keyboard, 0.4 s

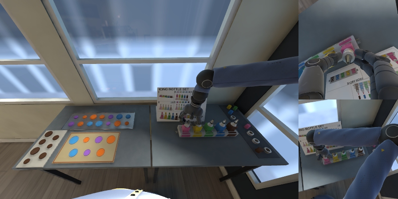R 277 603 427, 0 100 0, -87 1 50, 33, tips 0 -28 176, 15 28 178, -15 27 177. Base. Camera 1526, 0 66 75, 100 0 0

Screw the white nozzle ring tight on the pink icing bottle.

> w2 q40 x1
